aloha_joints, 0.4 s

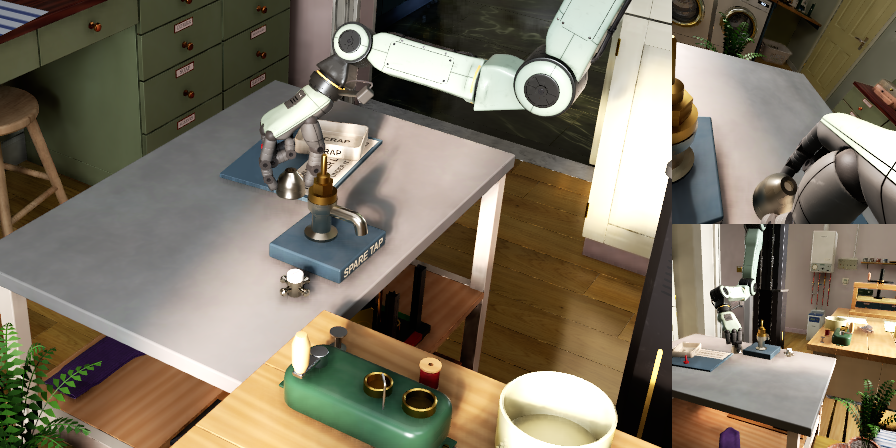R joints -15 11 83 29 -70 -43, 553 244 60, -10 6 -99, 56 83 0, 28, tips 19 23 148, 20 86 150, 8 54 75, -13 52 67. Torso joints 830. Base. Camera -598 1517 1029, 54 -66 -52, -76 -65 5
[-0.259, 0.191, 1.443, 0.515, -1.224, -0.748, 0.24, 0.019, 0.023, 0.148, 0.020, 0.086, 0.150, 0.008, 0.054, 0.075, -0.013, 0.052, 0.067, 0.830, 0.000, 0.000, 0.000]

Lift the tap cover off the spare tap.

[-0.257, 0.201, 1.329, 0.539, -1.132, -0.823, 0.11, 0.020, 0.034, 0.147, 0.021, 0.074, 0.147, 0.008, 0.054, 0.076, -0.013, 0.052, 0.067, 0.830, 0.000, 0.000, 0.000]
